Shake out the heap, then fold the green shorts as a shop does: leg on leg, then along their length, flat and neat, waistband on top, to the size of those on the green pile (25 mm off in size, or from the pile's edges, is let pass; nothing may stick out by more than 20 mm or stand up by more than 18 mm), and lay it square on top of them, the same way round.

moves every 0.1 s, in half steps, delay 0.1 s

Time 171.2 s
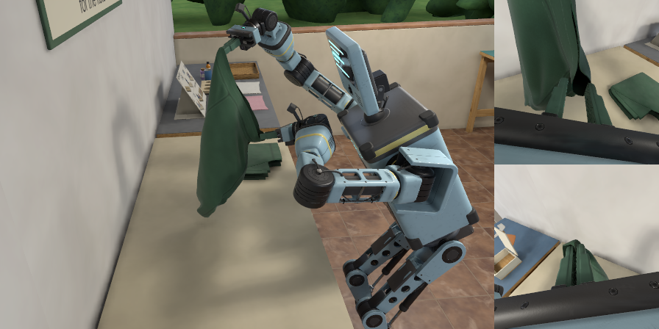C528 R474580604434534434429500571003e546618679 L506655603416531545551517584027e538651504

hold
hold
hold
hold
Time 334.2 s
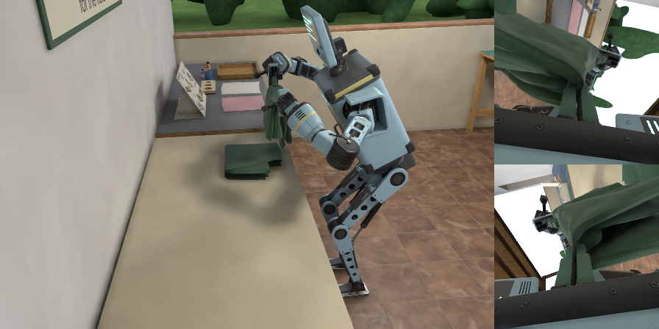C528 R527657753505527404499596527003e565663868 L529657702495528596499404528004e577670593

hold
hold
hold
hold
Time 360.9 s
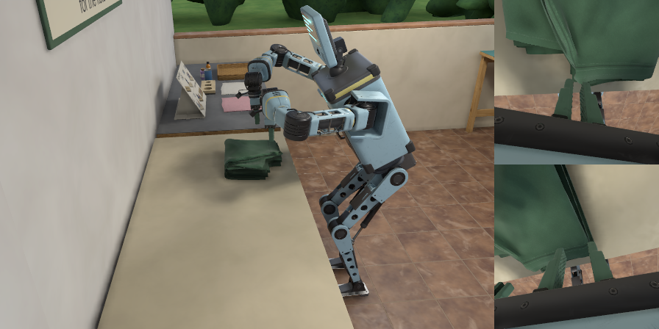C528 R504702752507599488503511599033e533636828 L519705707503600509517491598016e540657628

R503508497502462504500 L499506501497522503500
R503506497502464504500 L499504501499522501500
R503506497500464503500e496504493 L496504502499522501504
R504508498500462503500 L497504503499522501500
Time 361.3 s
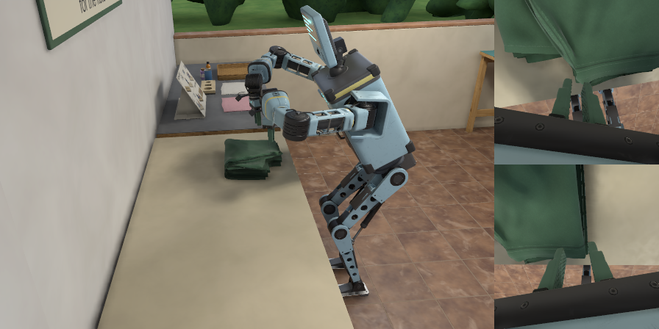C528 R505704752507599491475510596033e532639827 L519706707503600507534492594020e539658629

R504508498500462503500 L499504501499522501500
R503506497500464503500 L499504501499522501500
R503506497502464504500 L499504501499524501503e497496506
R503508497502464504500 L499504501499522501500
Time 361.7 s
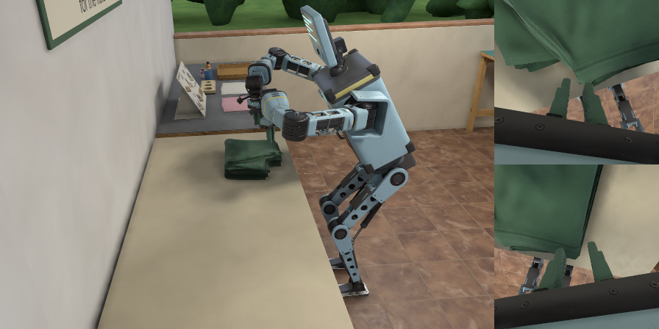C528 R506705751507600493448509585033e531640826 L518707707503600506549494587023e538658630

R503506497500462503500e497502494 L499504501499522501500
R501506499500462503500 L497504503499522501500
R501506499502462504500 L497504503499522501504
R503508497502462504500 L499506501499522501500
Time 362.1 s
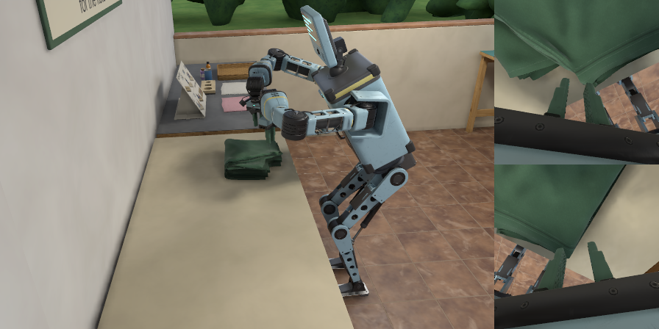C528 R506707751506600496425507566033e530641824 L518708708502600504564495577027e538658631

R503506497500464503500 L499504501499522501500
R503508497500464503500 L499504501497522503500
R503508497500464503500e498500496 L499504501497522503504
R503506497500462503500 L499504501499524501500
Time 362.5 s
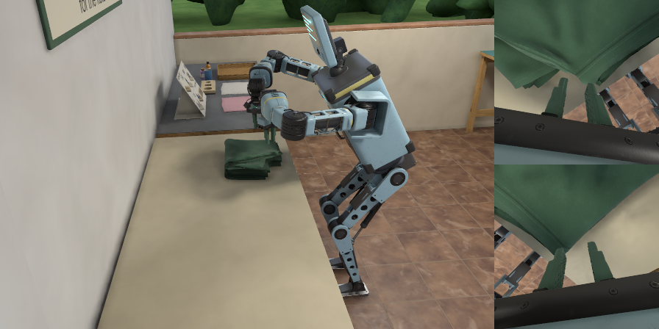C528 R507708750504600498409505542033e530643824 L517709708501600502576498565031e537658633

R503504497502462504500 L499504501499522501500
R503508497502462504500 L497504503499522501500
R501508499500464503500 L497506503497522500504
R501506499500464503500 L497506503497522500500
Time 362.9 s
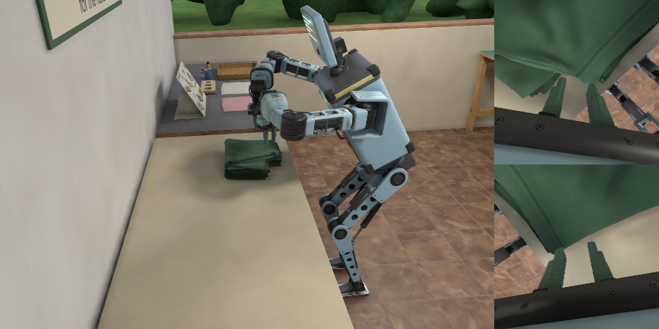C528 R507710749502600499401502514033e529644823 L517710709501600501586499551035e536659634

R501508499502466504500 L499506501499522501500
R503522497501478501500e497504494 L499520499
R501536499 L500534500500504500500
R499540499 L500540500e500514500
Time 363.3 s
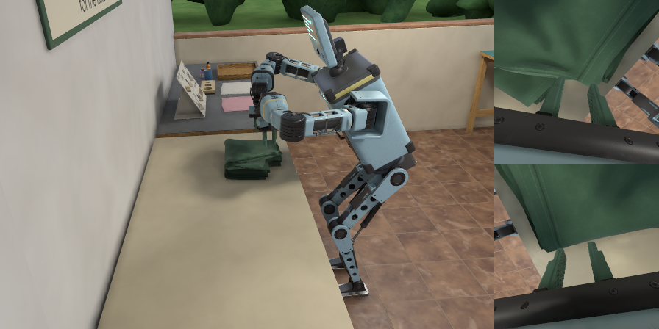C528 R508713749500600500400500494033e528645822 L517713709500600500592500540035e536661634

R500540500 L500540500
R500534500 L504534498
R501530501 L508528497
R500526503 L510524495
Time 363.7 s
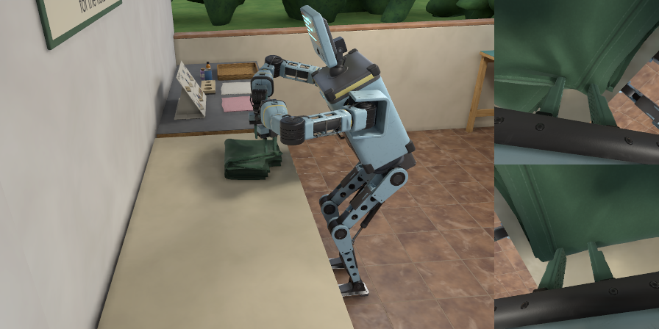C528 R507722749500600500400500494033e527649821 L517721709500600500592500539035e536664634

R500524503 L510524495
R500518500 L508518497
R500512500 L507514498
R500510500 L507512498
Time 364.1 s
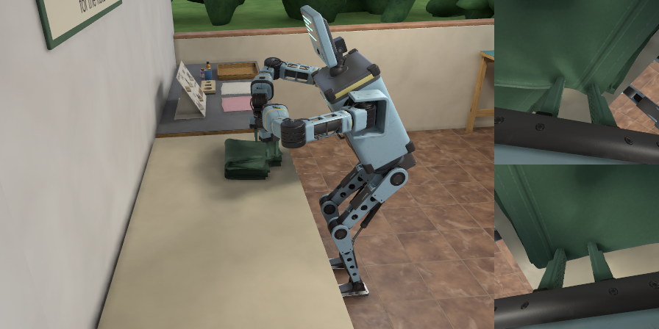C528 R507726749500600500400500495033e527652821 L519726708500600500592500540035e537667633

R500512503 L507512498
R500512503 L507514498
R500514503 L503514500
R499516501500500500503 L500512500
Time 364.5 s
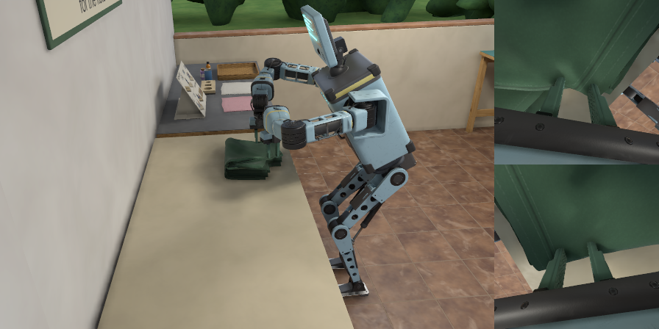C528 R508727749500600500400500495033e527653821 L520728708500600500592500540035e537668633

R499514501500500500503 L501512499
L501512499
hold
hold
R500492503 L501492499
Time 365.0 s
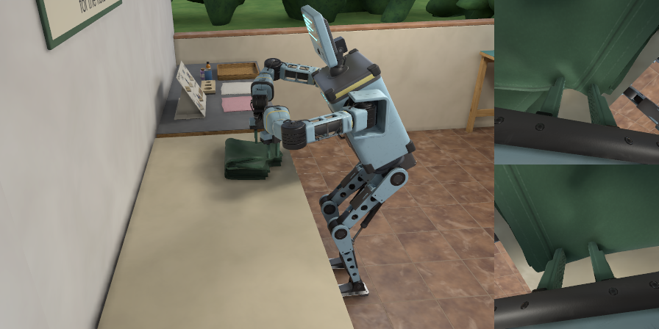C528 R507728749500600500400500495035e527654822 L520728708499600500592500540035e537669633

R497470503 L497470497
R483452498500500500497e503472497 L483452495
R466446495500498500505e501470490 L466446490500500500506e500484500
R446464493500496500500e499486480 L441464478500506500500e503476494
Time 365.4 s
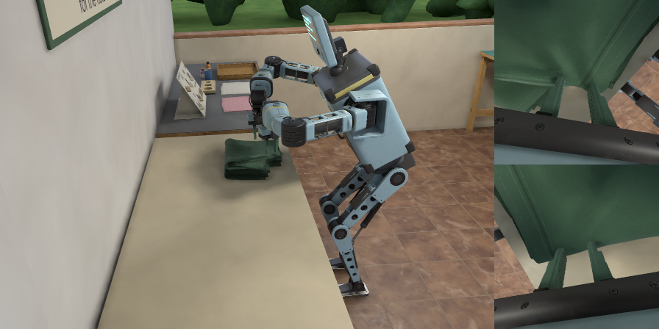C528 R504719749500600500400500494040e527649821 L516719707500600500592500539041e537665632

R430488492500494500506 L420488469500512500505e501480496
R423494491500494500500 L410494465500512500500e500490500
R426498491500494500500 L416498467500512500500
R445514492 L438514478499508501500
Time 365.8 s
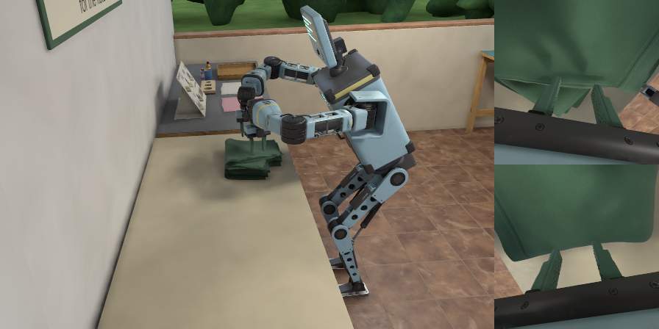C528 R490717747501600500401501490046e526650816 L500717700501600500595499532046e537662632

R466532495 L464532488
R482532499 L483532495
R493524502 L496524496
R500522503 L501522496
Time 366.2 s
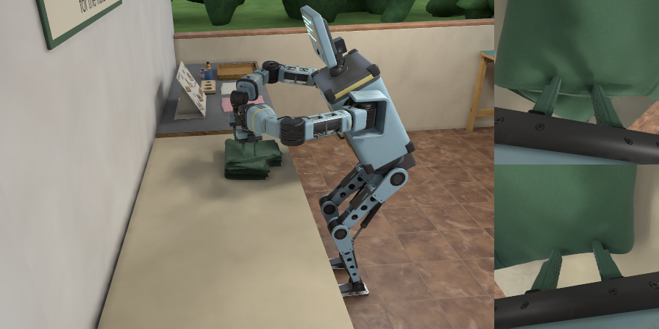C528 R483722747501600500401501489046e524654811 L493722697500600500595500530046e536665634

R500520503 L501520496
R501516501 L500516497
R501512501 L499510499
R500508500 L500508500
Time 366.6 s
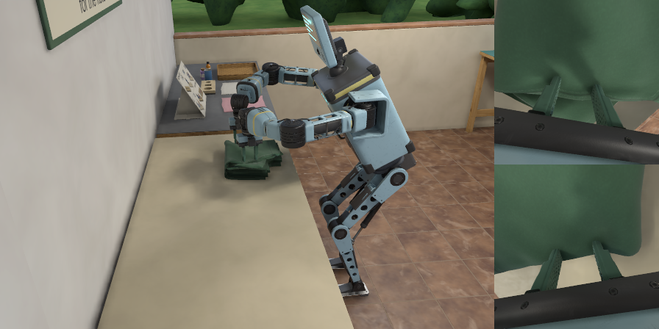C528 R483726747500600500401500489046e524657811 L493726697500600500595500530046e536667633

R500508500 L501508499
R500510500 L501508499
R500510500 L501508499
L500508500
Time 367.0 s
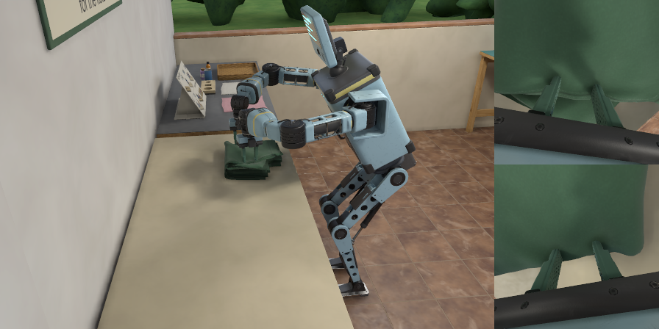C528 R483727747500600500401500489046e523657811 L493727697500600500595500530046e537668633

hold
hold
R500488500e501484499 L500490497
R500466500 L500470497
R494448497 L493450496
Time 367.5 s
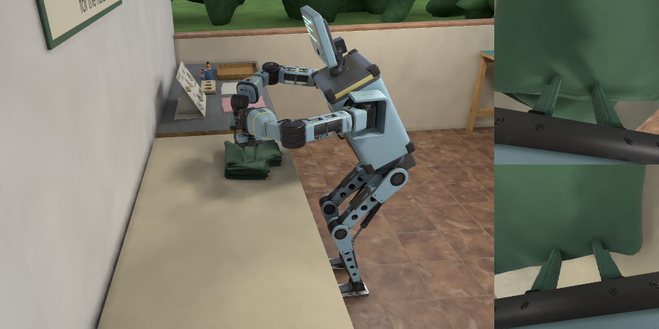C528 R483725747500600500401500489046e524656811 L493725696500600500595500530046e537668633

R489440495500502500500 L487440496500498500500e499466504
R490460493500514500500 L484460496501488501500e497474506
R489484495499528501500 L483486498501478501500
R489500495499534501500 L484500499501472501500
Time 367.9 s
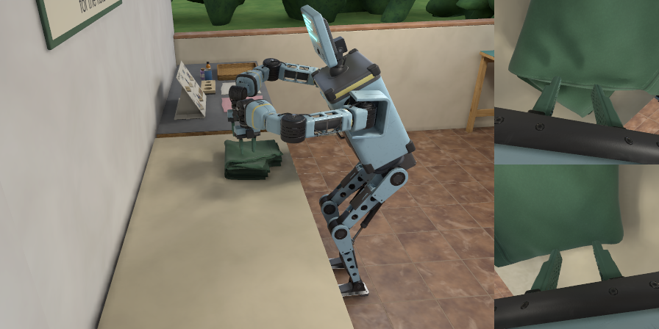C528 R481715746500600500400500497046e524651810 L491715696499600500593501536046e536662633

R489498495499536501500 L483498501501472501500
R491498495499536501500 L484498499501472501500
R490500493499534501500 L484498499500470503500
R490498493499534501500 L484498499500470503500
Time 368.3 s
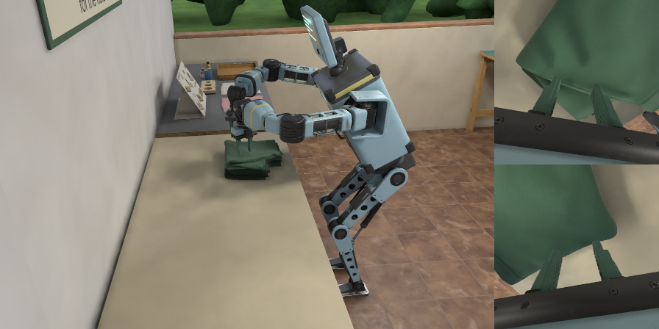C528 R479715745499600499403499524046e524651809 L487715695498600501583501556046e536662635

R489498495499536501500e501492493 L484500499501472501500
R489498495499536501500e500490489 L484498499501472501500
R490498493499534501500 L484498499501472501500
R491498495499534501500 L484498499500472503500
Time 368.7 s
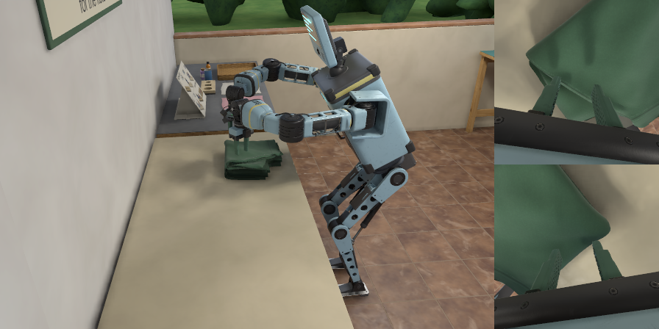C528 R476715743497600498413499549046e524650806 L483715695497600501569501573046e535662636

R489498495499534501500 L483498501500472503500e497492509
R489500495499534501500 L482498499501472501500e497492509
R490500496499536501500 L483498498501472501500
R491500495499534501500 L486500498501472501500
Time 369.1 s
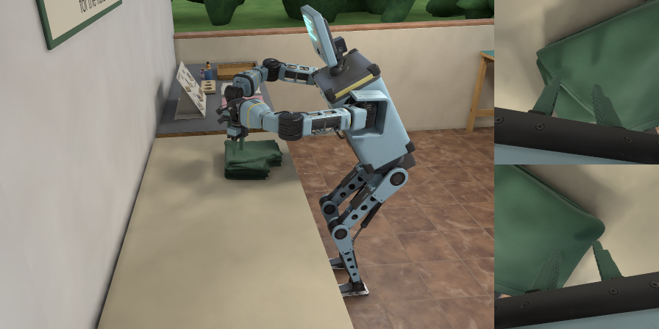C528 R474714742496600498429499570046e523650804 L480714695496600501551501586046e534661638

R490498493497534503500 L484498499500472503500
R489498495497534503500 L484500499500472503500
R490498496499534501500 L484500499501472501500
R491498495499536501500 L484498499501472501500
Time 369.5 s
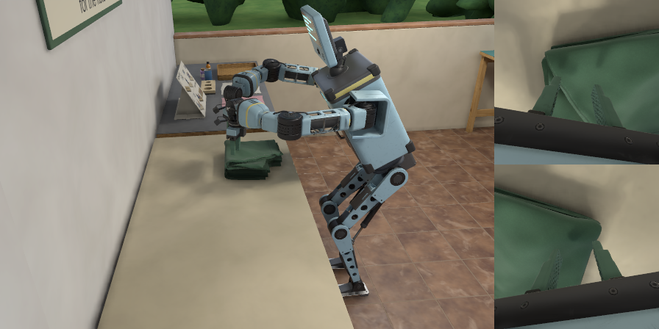C528 R472714741494600498450499587046e523650802 L476714695494600500531502595046e534661640

R490498493499534501500e500492486 L484498499500472503500
R489498495499534501500e499494483 L484498499500472503500
R489496495499534501500e500498486 L484498499501472501500
R491498495499534501500e502494489 L484498499503472503500
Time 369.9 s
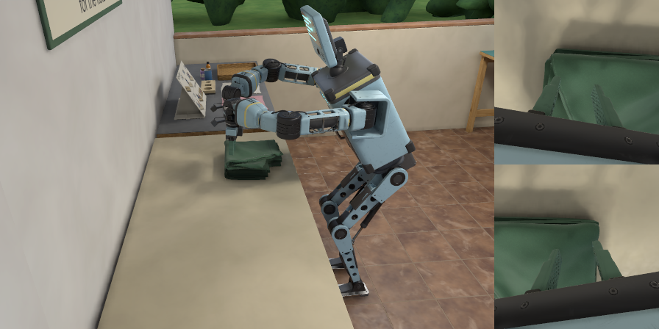C528 R469714740492600499475499597046e523649799 L473714695493600500510501600046e533662642

R490500496499532501500 L484500499502474504500
R491512497499520501500 L489512498501484501500
R494526500 L493526499500494500500e497506506
R494532500 L493530502
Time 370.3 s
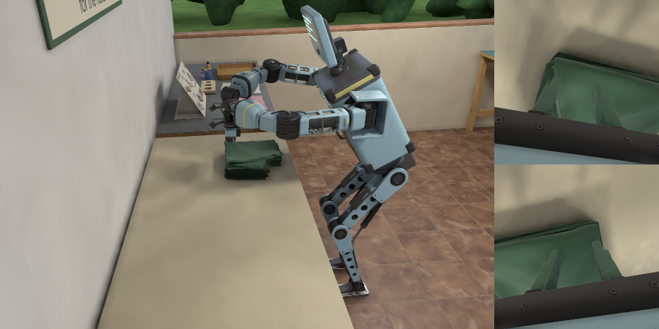C528 R468715739491600499494500600046e523649797 L470715694492600500494500600046e532662643

R494530500 L493528502
R496526499 L493526499
R494524497 L494524497
R493522499 L494524500
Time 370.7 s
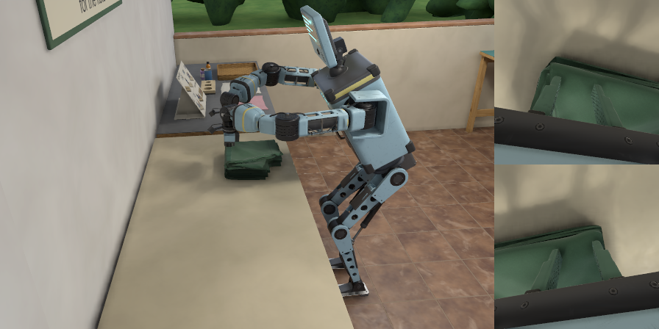C528 R466721739491600499494500600046e522653796 L468721694491600499494500600046e532665645

R493522502 L494522500
R496516502 L496516499
R497512500 L497510500
R499510499 L500506500
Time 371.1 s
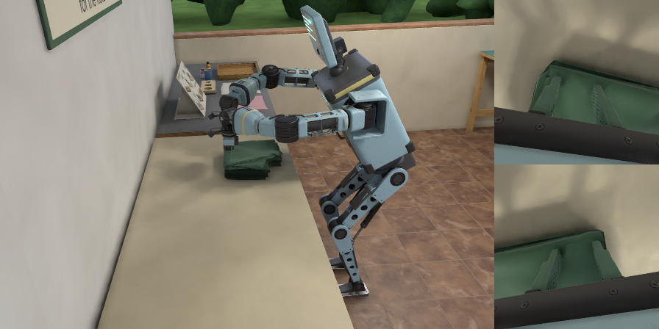C528 R465725739491600499494500600046e522656795 L467725694491600499494500600046e532667646

R500510500 L500506500
R500512500 L499508499
R499512501 L497508500
R501514501 L499508501
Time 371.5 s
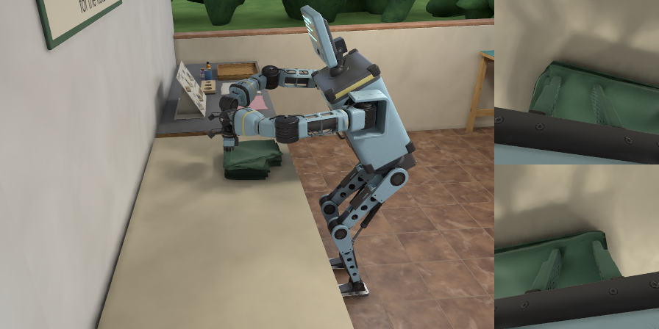C528 R465726739491600499494501600046e522657794 L467726694491600499494500600046e532668646

R501514501 L500510500
R500514503
hold
hold
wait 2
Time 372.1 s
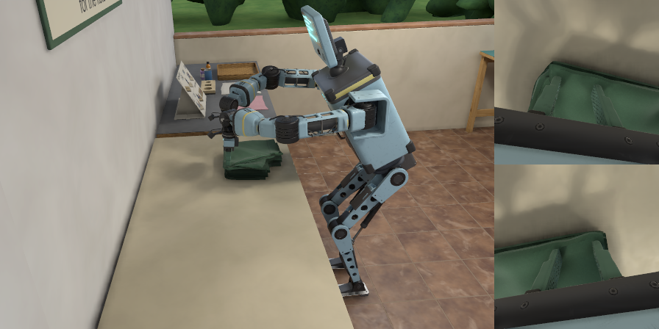C528 R465726739491600498494501600046e522657795 L467726694491600500494500600046e532668646

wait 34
R500494503 L499490499
R500472503 L500470500
R504452507e503464506 L502452504
R510442515500498500504 L505442510500500500497
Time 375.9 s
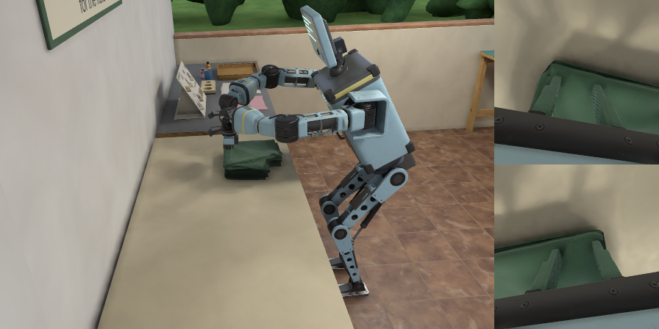C528 R465723739491600499494501600046e522656795 L467722694491600499494500600046e532667646

R514454526494486500500 L505460521
R515472533487474499508 L504488531e495486520
R515480539484470499500 L501498534
R518480536483468501504 L498498531500500500496
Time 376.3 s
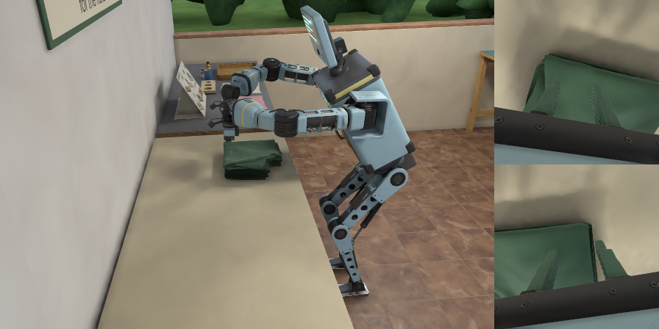C528 R468713745492599492481507598054e524649805 L468715699491600499494500600043e531662648

R519480535483466501500 L500498533
R520482538484468499504 L501498534
R518480539484468499500 L501498534
R517480538484468499504e519506553 L500500533500500500496
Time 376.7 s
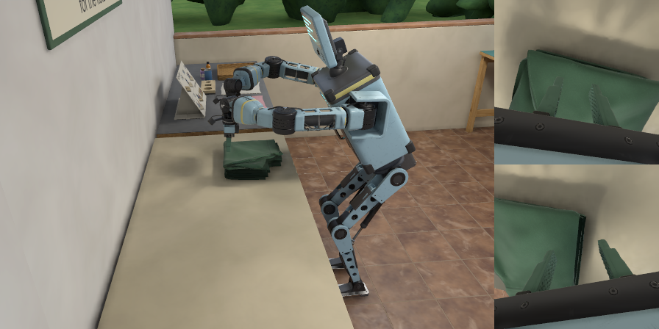C528 R472709753495597478457518589062e527650821 L468715707491600499494500600039e530662654

R518482536484468499500e520506549 L500500533
R519482535483468501505 L500500530
R518492528484474502500 L499506521
R518500519483478506506 L498510511
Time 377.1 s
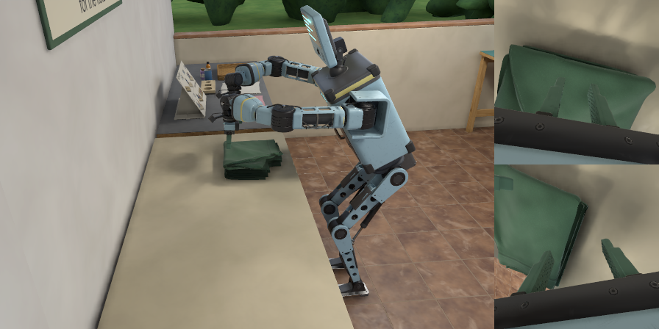C528 R476705761501594465437528573071e531652832 L468715713492600499494500600035e529662660

R515504514482480508500 L499514507
R515504514482480508505 L499514507
R516502515483480509500 L497514509
R517504516483482509506 L496512507
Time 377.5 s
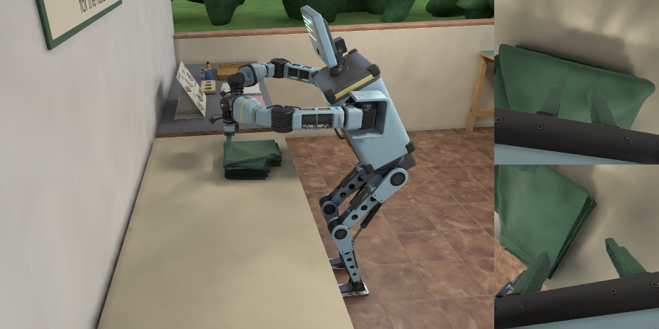C528 R480705765502588453425532558082e536657841 L468718715491600499494500600035e529663663

R516502515483480509500 L499514507
R515504514483480509505 L499514507
R513508509482482510500 L497512503
R510512507482484513506 L497510500
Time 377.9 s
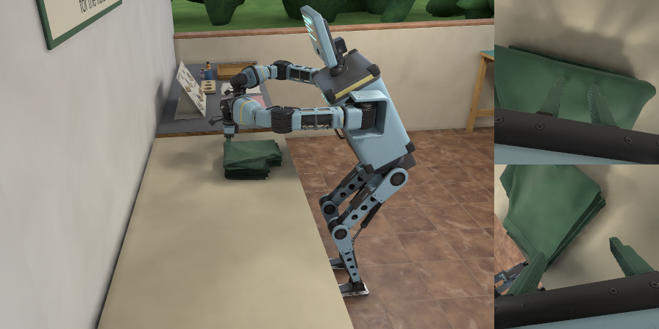C528 R483706768503582443415532542093e541662848 L467720717492600499494500600035e529665665

R509516505482484513500 L497510500
R507516507482484513505e515520517 L497510500
R507516507482482513500 L497512500
R509514505482482513506 L499510499
